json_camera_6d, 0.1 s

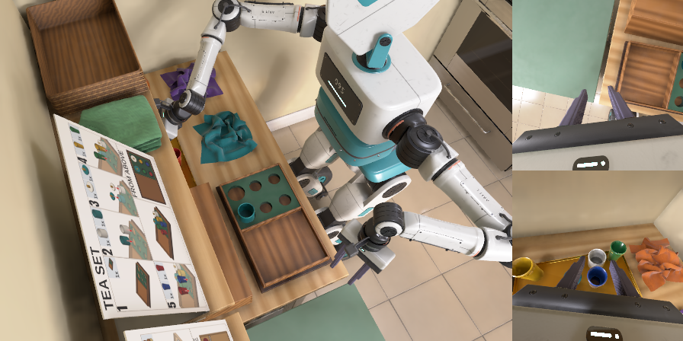R -380 -108 1358, -73 36 57, -5 -87 49, 60. L 233 269 1086, -21 63 75, -69 -64 34, 50. Base. Camera 1230, 3 -49 -87
{"right": {"position": [-0.380, -0.108, 1.358], "rotation": [-0.676, -0.329, -0.659, -0.050, -0.872, 0.486], "gripper": 0.060}, "left": {"position": [0.233, 0.269, 1.086], "rotation": [-0.693, 0.444, -0.568, -0.689, -0.640, 0.340], "gripper": 0.050}, "base": [0.000, 0.000, 0.000]}

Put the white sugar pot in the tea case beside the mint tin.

{"right": {"position": [-0.383, -0.107, 1.360], "rotation": [-0.675, -0.329, -0.660, -0.051, -0.872, 0.487], "gripper": 0.060}, "left": {"position": [0.233, 0.269, 1.086], "rotation": [-0.693, 0.444, -0.568, -0.689, -0.640, 0.339], "gripper": 0.050}, "base": [0.000, 0.000, 0.000]}
